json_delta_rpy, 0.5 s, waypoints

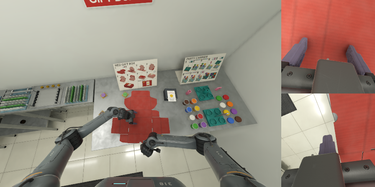R 136 -41 891, 0 0 -100, 100 -1 0, 0. L 372 51 880, 0 -47 -88, -100 1 0, 94. Base. Head 0 66. Camera 220 0 1805, 41 0 -91, 0 -100 0

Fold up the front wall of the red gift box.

{"right": {"position": {"x": 4.6, "y": -2.4, "z": -23.5}, "rotation": {"roll": -0.5, "pitch": 0.0, "yaw": -5.4}}, "left": {"position": {"x": 0.0, "y": 0.0, "z": -12.0}, "rotation": {"roll": 0.3, "pitch": -0.1, "yaw": 0.0}}, "base": {"forward": -0.1, "left": -0.1, "turn_left": 0.0}}
